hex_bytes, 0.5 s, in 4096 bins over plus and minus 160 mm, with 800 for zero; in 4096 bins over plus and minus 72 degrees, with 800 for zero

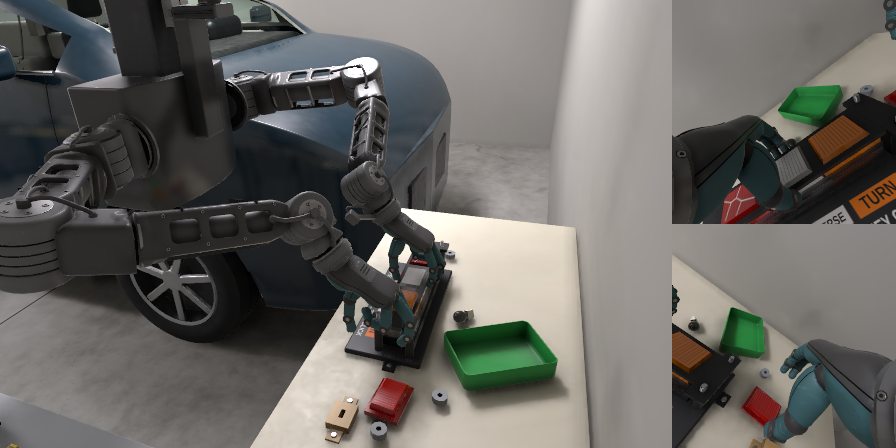R 37 517 631, 1 100 -2, 93 -2 -37, 72, tips 15 3 124, 24 90 125, 6 90 125, -10 40 66. L 131 570 860, 2 100 0, -92 2 38, 56, tips 15 -10 125, 23 -81 126, 6 -81 126, -10 -40 66. Base. Camera 1517, -3 45 89, 100 6 0

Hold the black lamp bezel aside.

8008008008008008004018008008008008008008008008008008008008058008018008017F29C281E67A7A37F48C17DA7F48D07C18037FF7CA800800800
